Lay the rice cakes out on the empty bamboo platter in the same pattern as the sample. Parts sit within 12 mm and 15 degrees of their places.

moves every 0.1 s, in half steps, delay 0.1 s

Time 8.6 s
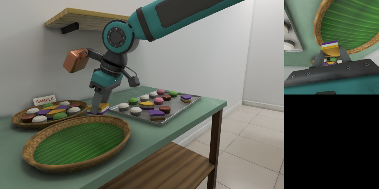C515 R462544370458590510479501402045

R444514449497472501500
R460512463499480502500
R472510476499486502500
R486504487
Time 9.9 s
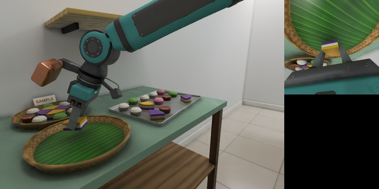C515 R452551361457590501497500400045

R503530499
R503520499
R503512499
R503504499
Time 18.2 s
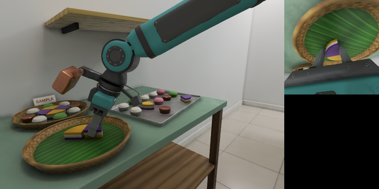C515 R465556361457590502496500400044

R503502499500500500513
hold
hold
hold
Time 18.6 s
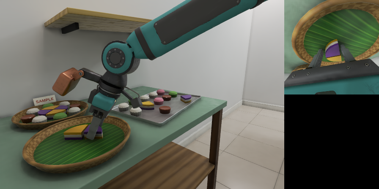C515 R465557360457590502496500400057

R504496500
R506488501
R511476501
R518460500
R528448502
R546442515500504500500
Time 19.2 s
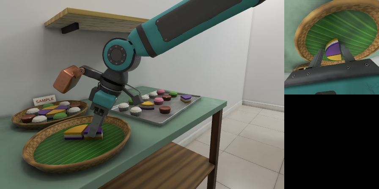C515 R466554361458591502496500400057

R567446532500508500506
R588454552500512500500
R601464567500514500507
R607472577501516498500
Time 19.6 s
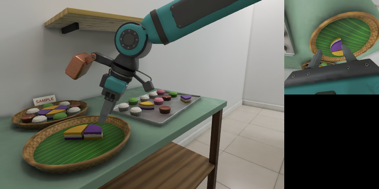C515 R476545365457590503492500400063

R610478581501518498506
R611484583501518498500
R610490585501518498506
R609492587501518498500
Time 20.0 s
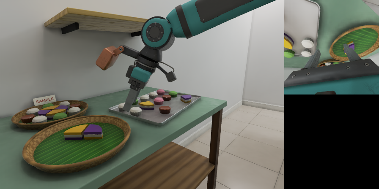C515 R493542378458591507483500401077

R609494587501518498507
R609496587501518498500
R609498587501518498500
R609500589501518498500
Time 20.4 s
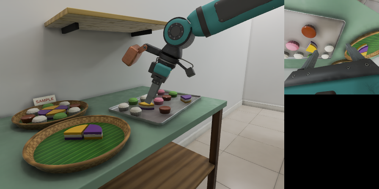C515 R511541392460591511473500404089

R607502588501518498500
R606502590501518498500
R606506590501518498500
R605508591501518498500
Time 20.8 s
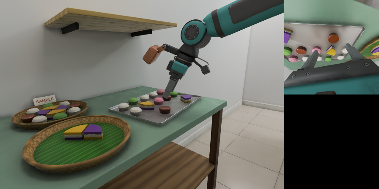C515 R529541407461591515463499407089

R606510590501518498500
R599512586501518498500
R589512579501516498500
R574514568501514498500
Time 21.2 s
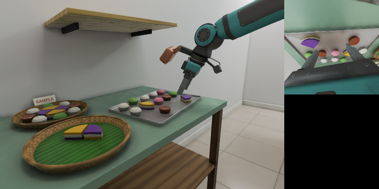C515 R548543424464591519453499412089

R560514557501512498500
R544512543
R528510529503506499500
R517506517
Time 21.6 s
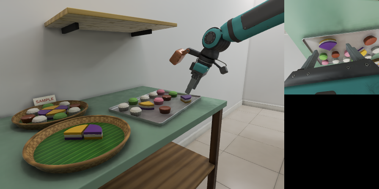C515 R557545432465591521448499414089

hold
hold
hold
hold
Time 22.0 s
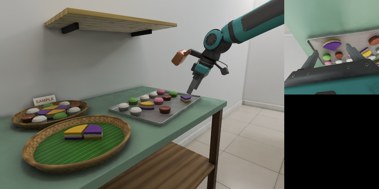C515 R559546434466591522447500415089

R496506498
R493518501
R487532505
R483542508
R483542508500502500500
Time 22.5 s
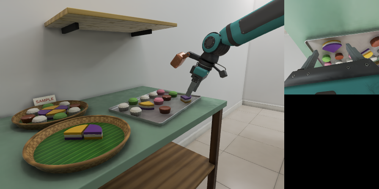C515 R558550435466591522447500415089

R486538507
R491526505
R495514502
R497506501
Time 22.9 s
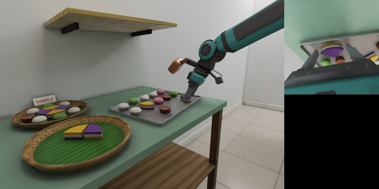C515 R555556436466591522446500416089

hold
hold
R501498498500500500475
hold
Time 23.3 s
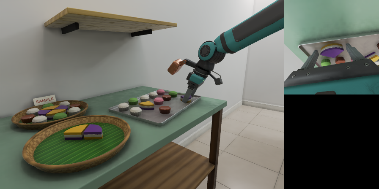C515 R555557436466591522446500416089

hold
hold
hold
hold
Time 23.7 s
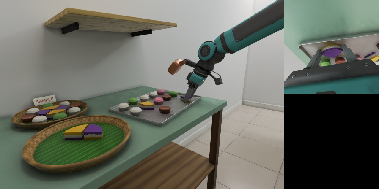C515 R555557436466591522446500416066

hold
R500498500500500500497
R500498500500500500496
R500498500500500500508
R503498499500500500508
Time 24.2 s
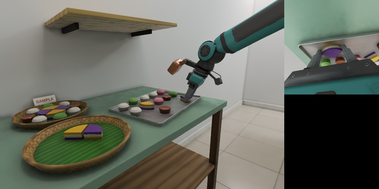C515 R555557436466591522446500416064

hold
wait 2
R501490498
R501478498
R499458497
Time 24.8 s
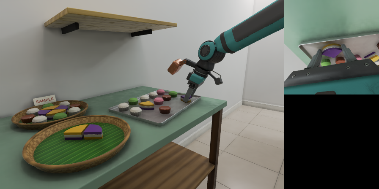C515 R555556436466592522446500416063

R495446496
R490450493499510502500
R486466491499522502500
R485480491499534502500
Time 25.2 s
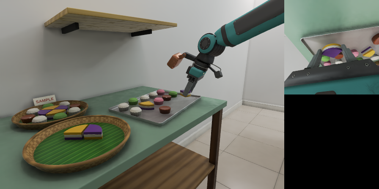C515 R554549436467591523442500418063

R485486491502542501500
R483488490502544501500
R483490490502546501500
R483492490500546500500
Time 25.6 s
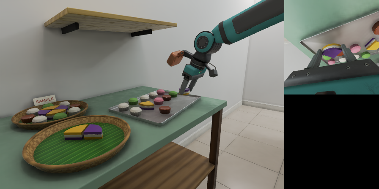C515 R551547434472591530426500433063

R483494490500546500500
R484494488500546500500
R484496488500546500500
R483496485500546500500
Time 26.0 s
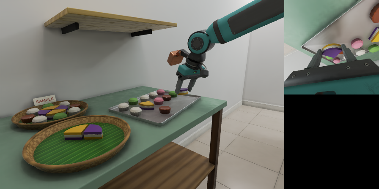C515 R548546433483591537409500458063

R484496488500546500500
R482496487500546500500
R484498486500548500500
R484498486501548498500
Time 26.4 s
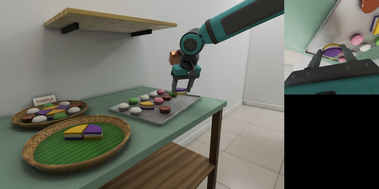C515 R545546431493591540401500484063

R484498486501546498500
R483500485500546500500
R483502485500546500500
R485502484500544500500
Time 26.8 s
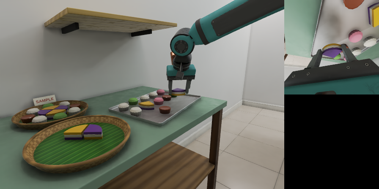C515 R542546429503591541400500508063

R486502487500540500500
R490502489500534500500
R493502492500526500500
R494502493500520500500
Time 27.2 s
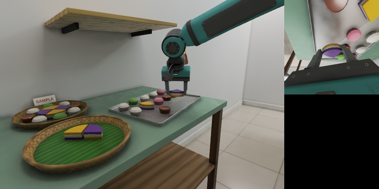C515 R540547427512591539405500530063

R497500496500514500500
hold
R501498498
hold
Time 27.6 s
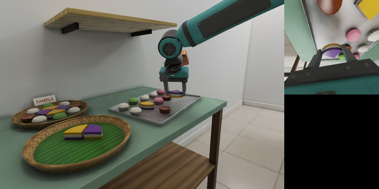C515 R539548426515591538407500537063

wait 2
R503506499
R503516499
R504528497
R503534499
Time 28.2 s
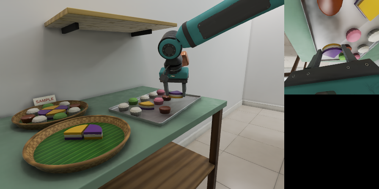C515 R539549426515591538407500537063

R503536499
R501532498
R501522498
R501512498
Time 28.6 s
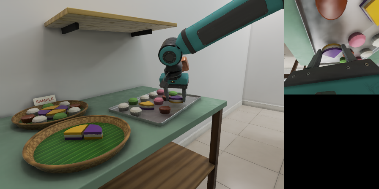C515 R539555426516591538407500537063

hold
R503502499499498502517
hold
R503498499500500500500
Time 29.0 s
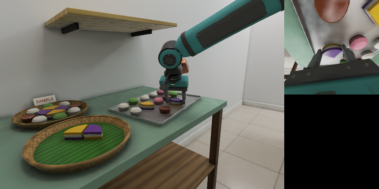C515 R539557426515591538407500537075

hold
hold
R500490496
R500480491
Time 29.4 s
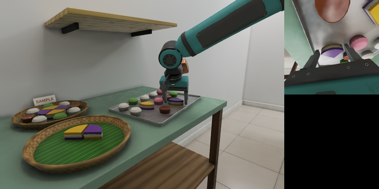C515 R539557426515591538407500537080

R496464485
R494452480500498500500
R495452482500490500500
R498462486500480500497
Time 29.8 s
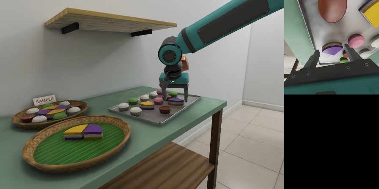C515 R538552424515591538407500537080

R503474493500470500500
R504482495502464501500
R506486496502460501497
R506488496502458501500
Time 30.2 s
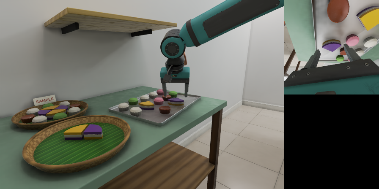C515 R538547422510591540403500523077

R508488497502456501497
R509492500502456501500
R509494500502456501497
R509496500502458501500
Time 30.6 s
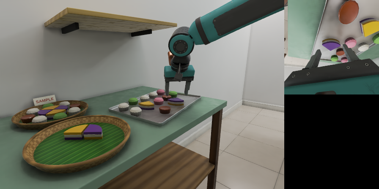C515 R539546422498591542400500495068

R509498500502460501500
R509500500502464501500
R506502501502470501500
R504502502502474501500
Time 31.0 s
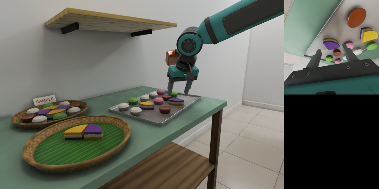C515 R540546422488590541404500472068

R504502502500482500500
R503502499500486500500
hold
hold
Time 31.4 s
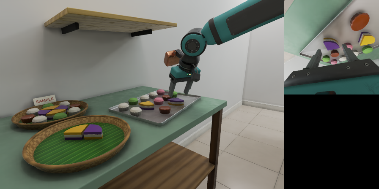C515 R541547422484590540407500463068

hold
hold
R498506504
R496516509499498502500
R493530514
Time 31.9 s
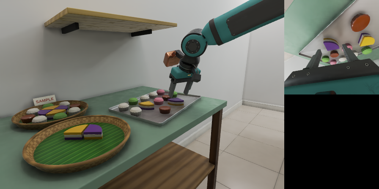C515 R540547422484590540408500461068

R491538518
R492540516
R493536514
R496524509
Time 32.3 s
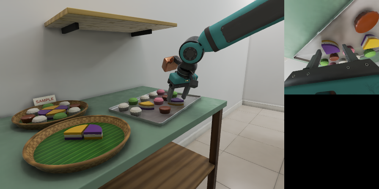C515 R539554425483590539408500460068

R499514506
R501506503
hold
hold
